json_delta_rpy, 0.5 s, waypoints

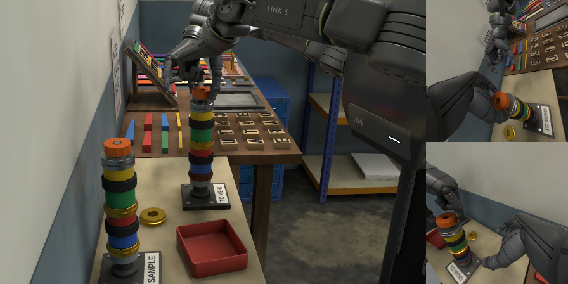R 484 -200 1061, 0 59 -81, 100 0 -1, 39, tips 13 4 105, 13 74 105, 5 37 63, -9 34 56, -18 33 50. L 485 -87 1086, 0 0 -100, -42 91 0, 25, tips 13 -13 105, 12 -66 106, 5 -36 62, -8 -34 55, -18 -33 50. Base. Camera 782 724 1346, -34 -86 -39, -93 36 3

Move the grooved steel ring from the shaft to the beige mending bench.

{"right": {"position": {"x": -0.1, "y": 0.0, "z": 0.0}, "thumb": {"thumb_x": 0.1, "thumb_y": -0.6, "thumb_z": -0.1}, "index": {"index_x": 0.0, "index_y": 0.2, "index_z": 0.0}, "middle": {"middle_x": 0.0, "middle_y": 0.1, "middle_z": 0.0}, "ring": {"ring_x": -0.1, "ring_y": 0.2, "ring_z": -0.1}, "little": {"little_x": 0.3, "little_y": -0.1, "little_z": 0.1}}, "left": {"position": {"x": 0.0, "y": 0.0, "z": -0.2}, "grip": 0.07, "thumb": {"thumb_x": 0.9, "thumb_y": -16.6, "thumb_z": -2.8}, "index": {"index_x": 1.9, "index_y": 19.9, "index_z": -3.7}, "middle": {"middle_x": 0.0, "middle_y": 0.0, "middle_z": -2.0}, "ring": {"ring_x": 0.0, "ring_y": 0.0, "ring_z": -2.0}, "little": {"little_x": 0.0, "little_y": 0.0, "little_z": -2.0}}, "base": {"forward": -0.2, "left": 0.0, "turn_left": 0.0}}
